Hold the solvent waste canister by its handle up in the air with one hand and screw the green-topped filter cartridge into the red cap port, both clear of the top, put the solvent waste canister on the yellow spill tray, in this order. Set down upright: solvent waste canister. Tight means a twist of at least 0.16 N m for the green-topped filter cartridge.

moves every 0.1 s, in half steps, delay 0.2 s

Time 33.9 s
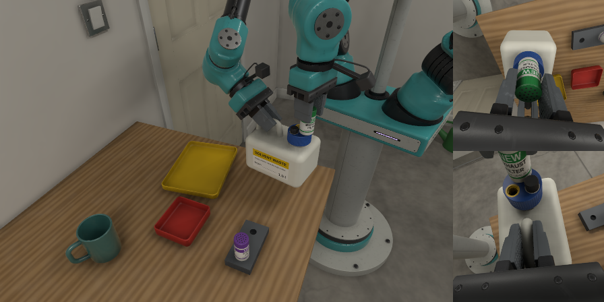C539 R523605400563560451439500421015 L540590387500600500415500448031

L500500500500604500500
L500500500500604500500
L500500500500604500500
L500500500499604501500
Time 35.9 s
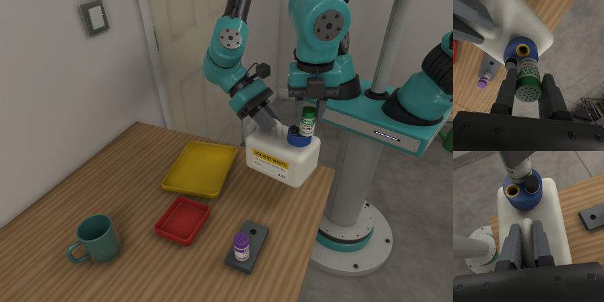C539 R523605400563560451439500421015 L540591387501600500596499472031

L500500500500604500500
L500500500500592500500
L500500500501554501500
L500500500500518500500
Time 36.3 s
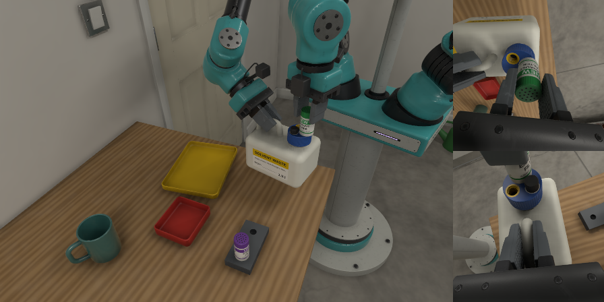C539 R523605400563560451438500421015 L540591387500600500550500413031

hold
R500500500500494500500
hold
hold
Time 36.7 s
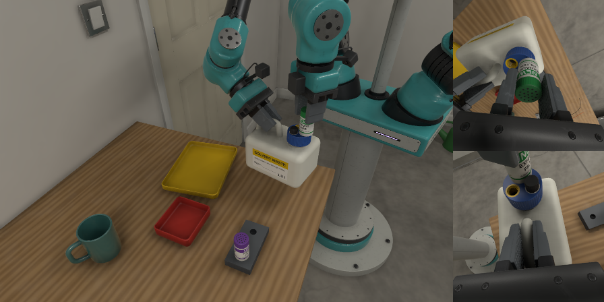C539 R523605400563560451438500421015 L540591387500600500537500407031

L500498500500502500515
hold
hold
hold
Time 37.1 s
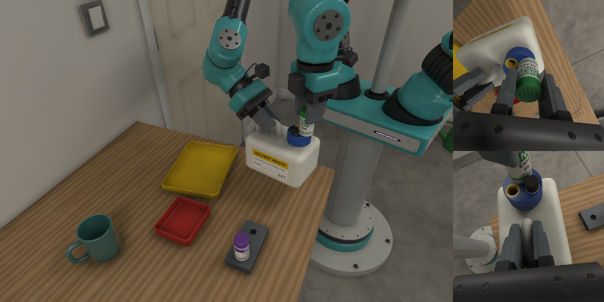C539 R523605400564560452440500420015 L540591387500600500536500407042

R499498501499502499500 L500496500
L500482500
L503462497
L511442491500494500500
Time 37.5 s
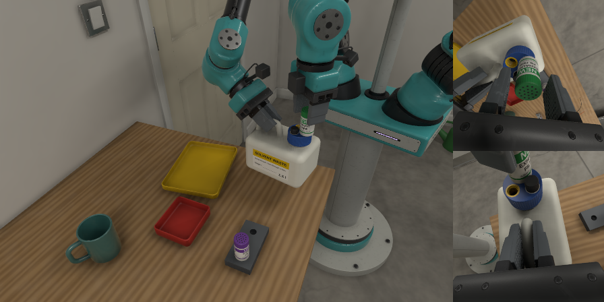C539 R523605400564560452439500420015 L540590387500600500536500407046

R497500500500502500500 L523432480500484500500
R488500505500508500500 L538438464500474500500
R474502511500516500500 L546454455500470500500
R457504518499526499500 L538470464500476500500
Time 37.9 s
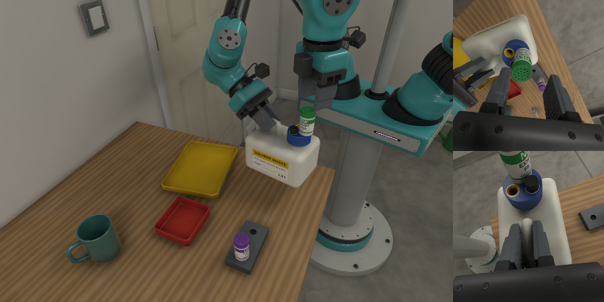C539 R521605401562560450437500422015 L545575382500600500546500411046

R443504525499534499500 L524480476500484500500
R438504528500538500500 L511490491
R441504528500536500500
R438504528500536500500 L500500500
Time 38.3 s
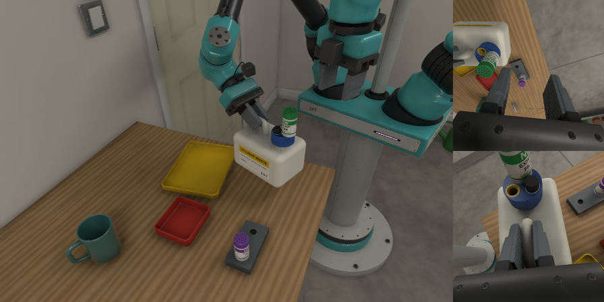C539 R512606405551560438423500437015 L551571376500600500557500418046

R435506528500538500500
R437504529499538499500
R439504529499536499500
R438504528500536500500
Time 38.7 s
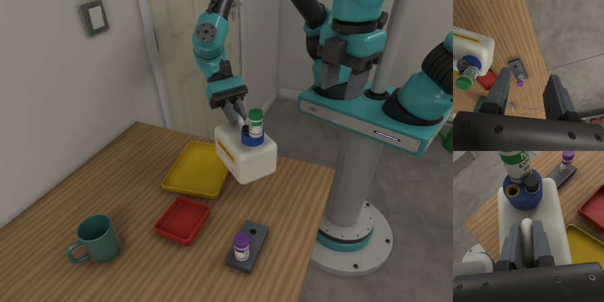C539 R496607412528560425406500465015 L551571376500600500557500418046

R437504529500538500500
R437506532500538500500
R439506529500536500500
R443510527500532500500
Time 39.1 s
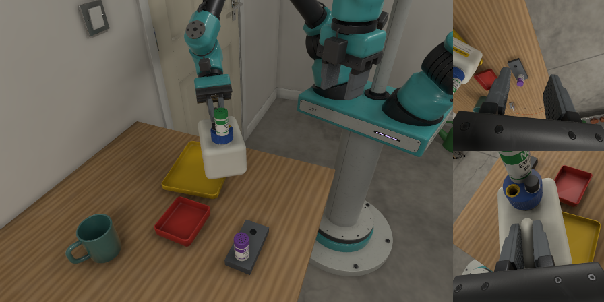C539 R482609418506560420400500493015 L551571376500600500557500418046

R452520524500528500500
R471540514499518499500
R489552506
R496550502499502501500
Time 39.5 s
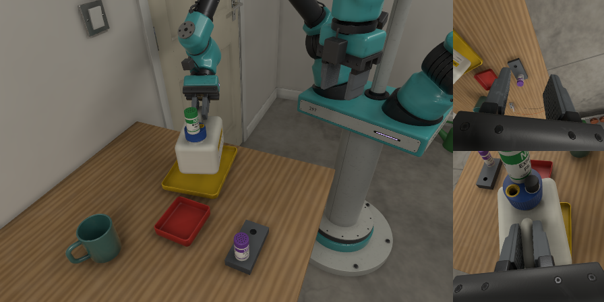C539 R473612423490560421401500512015 L551571376500600500557500418046

R500538500
R500526500
R500512500
hold
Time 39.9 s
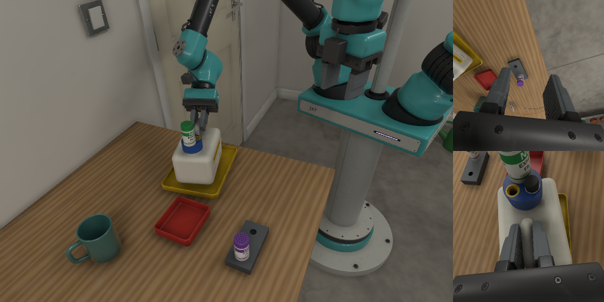C539 R472622423489560421401500514015 L551571376500600500557500418046

hold
R500500500500500500521
hold
hold
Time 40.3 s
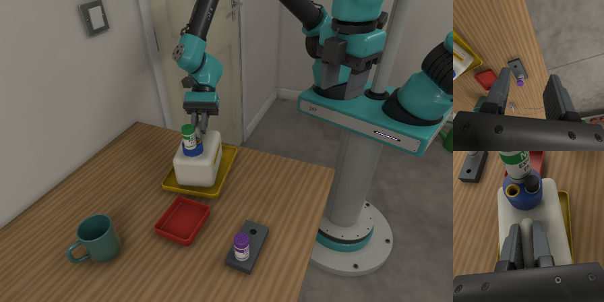C539 R472623423489560421401500514016 L551571376500600500557500418046

hold
hold
hold
R500498503
R502492513
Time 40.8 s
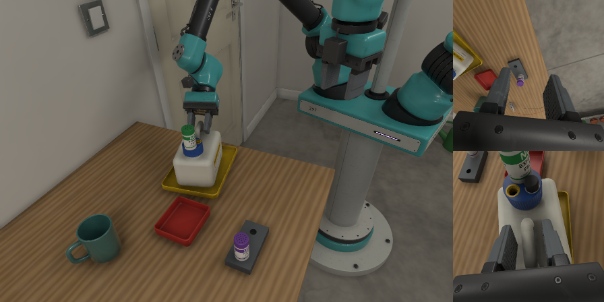C539 R472623423489560421401500514036 L551571376500600500557500418046

R504480525
R504464541
R507452552
R509440553
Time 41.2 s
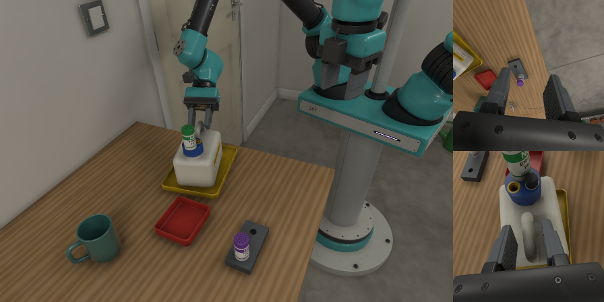C539 R473619429489560421401500514036 L551571376500600500557500418046

R507442546
R503456535
R503474521
R502488510
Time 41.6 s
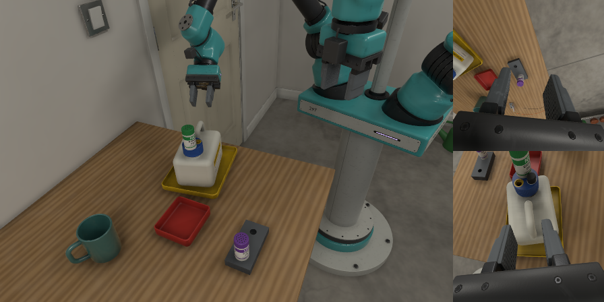C539 R474606439489560421401500514036 L551571376500600500557500418046

R501496501
hold
hold
hold
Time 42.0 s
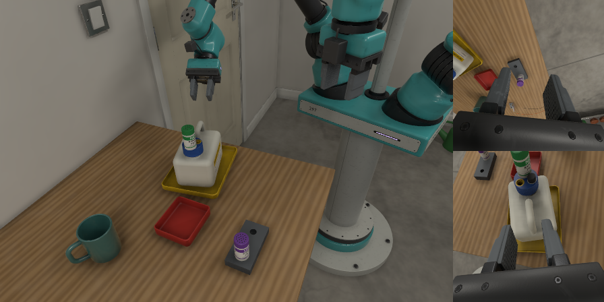C539 R474605440489560421401500514036 L551571376500600500557500418046

hold
hold
hold
hold
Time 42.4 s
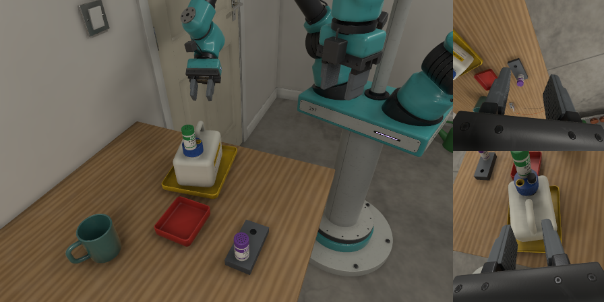C539 R474605440489560421401500514036 L551571376500600500557500418046

hold
hold
hold
hold
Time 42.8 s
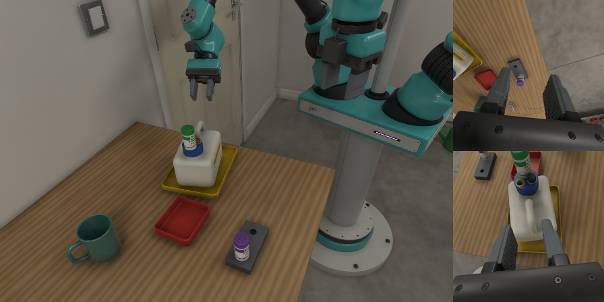C539 R474605440489560421401500514036 L551571376500600500557500418046

done
